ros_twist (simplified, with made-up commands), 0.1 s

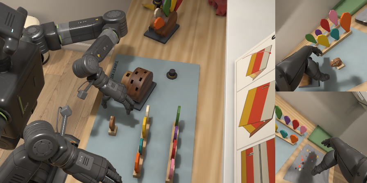R 465 -302 291, 0 0 -100, 100 0 0, 96, tips 15 -12 123, 21 106 124, 4 106 125, -13 107 122, -28 104 102. L 429 44 124, 0 1 -100, -100 4 0, 81, tips 15 1 124, 24 -94 125, 7 -95 125, -10 -40 66, -21 -39 60. Base. Camera 634 -600 1073, -12 61 -78, 98 19 0

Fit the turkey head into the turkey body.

right_twist: {linear: {x: 0.000, y: 0.000, z: 0.000}, angular: {x: 0.00, y: 0.00, z: 0.00}}
right_gripper: {position: 0.096}
right_thumb: {thumb_x: 0.000, thumb_y: 0.000, thumb_z: 0.000}
right_index: {index_x: 0.000, index_y: 0.000, index_z: 0.000}
right_middle: {middle_x: 0.000, middle_y: 0.000, middle_z: 0.000}
right_ring: {ring_x: 0.000, ring_y: 0.000, ring_z: 0.000}
right_little: {little_x: 0.000, little_y: 0.000, little_z: 0.000}
left_twist: {linear: {x: -0.030, y: -0.097, z: -0.076}, angular: {x: 0.03, y: -0.02, z: 0.06}}
left_gripper: {position: 0.080}
left_thumb: {thumb_x: 0.000, thumb_y: 0.000, thumb_z: 0.000}
left_index: {index_x: 0.000, index_y: 0.000, index_z: 0.000}
left_middle: {middle_x: 0.000, middle_y: 0.000, middle_z: 0.000}
left_ring: {ring_x: 0.000, ring_y: 0.000, ring_z: 0.000}
left_little: {little_x: 0.000, little_y: 0.000, little_z: 0.000}
cmd_vel: {linear: {x: 0.000, y: 0.000}, angular: {z: 0.00}}
